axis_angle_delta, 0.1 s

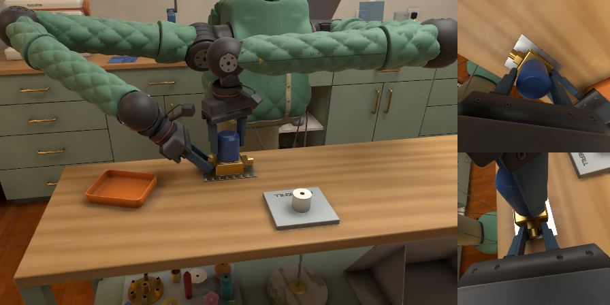R 566 -338 26, 7 70 -71, 100 -10 0, 32. L 571 -285 74, 0 0 -100, 31 -95 0, 65. Base. Camera 1342 -480 478, -85 22 -47, 25 97 -1

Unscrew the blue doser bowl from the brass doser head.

right position: 0.0 0.0 0.0; rotation: 0.00 -0.63 -0.78 0.1; gripper: 1.8
left position: 0.0 0.0 -0.1; rotation: 0.00 0.00 -1.00 28.0
base: 0.0 0.0 0.0
